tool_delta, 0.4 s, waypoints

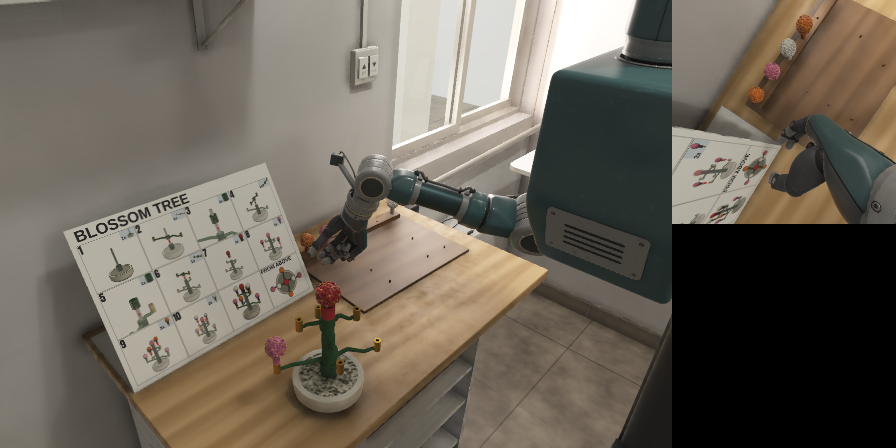R -32 604 912, -71 65 -26, 38 68 63, 44, tips 15 17 124, 24 77 126, 6 76 125, -10 40 66, -21 39 59. Camera 703, 0 50 87, 100 -1 0

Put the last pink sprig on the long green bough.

R556585464480536538500t500500500i500500500m500500500r500500500l499500500
